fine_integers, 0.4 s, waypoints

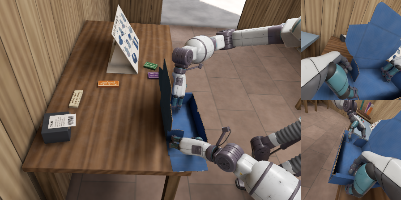R 678 -122 804, -3 -10 -99, 24 96 -11, 36, tips 21 27 153, 30 84 153, 6 84 154. L 675 135 818, 5 -76 -65, -100 -6 -1, 63, tips 21 -17 153, 30 -101 155, 6 -99 154. Base. Camera 899 818 1673, -6 -74 -67, -100 2 7
67818,-12235,80404,-3846,-30967,1646,3628,2076,2690,15329,3008,8356,15289,585,8359,15353,67527,13481,81831,17569,-16713,8268,6290,2123,-1704,15344,2995,-10125,15451,608,-9943,15432,0,0,0

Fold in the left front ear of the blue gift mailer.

67820,-12322,79417,-3833,-30963,1946,2197,2177,3600,15231,3007,8326,15348,584,8468,15358,65221,20912,81527,17540,-16694,8249,6245,2131,-1679,15344,3019,-9965,15453,611,-9986,15443,0,-3,-1
